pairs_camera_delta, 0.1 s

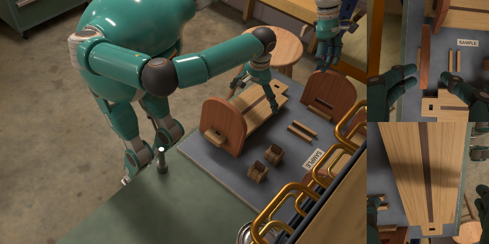R 225 -81 1124, 6 58 81, -70 -55 45, 126, tips 0 -83 141, 12 81 143, -12 81 143. L 445 -180 1082, 21 84 51, -69 49 -53, 36, tips 0 29 146, 12 -25 147, -12 -25 147. Base. Camera 1767, 2 -65 -76

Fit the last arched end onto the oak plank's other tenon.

R: position x=+1 y=+2 z=+4 rotation rx=-0.3 ry=-0.9 rz=-1.0 thumb thumb_x=+0 thumb_y=+0 thumb_z=+0 index index_x=+0 index_y=+0 index_z=+0 middle middle_x=+0 middle_y=+0 middle_z=+0 | L: position x=+4 y=-1 z=-1 rotation rx=+0.0 ry=+1.4 rz=+0.1 grip=-1 thumb thumb_x=+0 thumb_y=-2 thumb_z=+0 index index_x=+0 index_y=+0 index_z=+0 middle middle_x=+0 middle_y=-1 middle_z=+0 | base forward=+0 left=+0 turn_left=+0.0
